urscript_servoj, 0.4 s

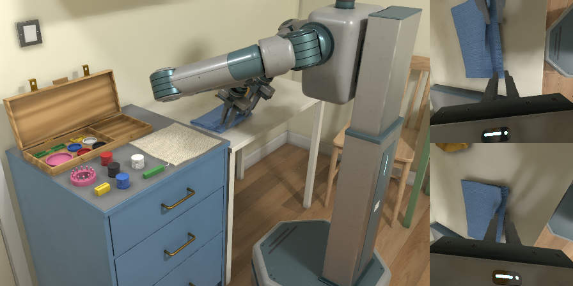R joints 76 25 -108 134 -142 83 23, 457 -35 804, 39 16 -91, -92 -3 -40, 18. L joints 71 38 -104 140 37 -86 20, 447 115 805, 38 -12 -92, -92 -8 -38, 18. Torso joints 693. Base. Camera -524 1395 1548, 55 -69 -46, -78 -63 1
servoj([1.3178, 0.4405, -1.8889, 2.3430, -2.4755, 1.4550, 0.3942]) # right
rq_move(219) # right
servoj([1.2359, 0.6546, -1.8148, 2.4446, 0.6381, -1.4969, 0.3542]) # left
rq_move(219) # left
set_torso([0.693])
set_base([0.000, 0.000, 0.0000])

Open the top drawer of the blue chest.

servoj([1.3520, 0.4515, -1.8350, 2.3493, -2.2684, 1.4131, 0.3572]) # right
rq_move(206) # right
servoj([1.2792, 0.6624, -1.7693, 2.4509, 0.8524, -1.4607, 0.3221]) # left
rq_move(208) # left
set_base([0.000, 0.000, 0.0001])
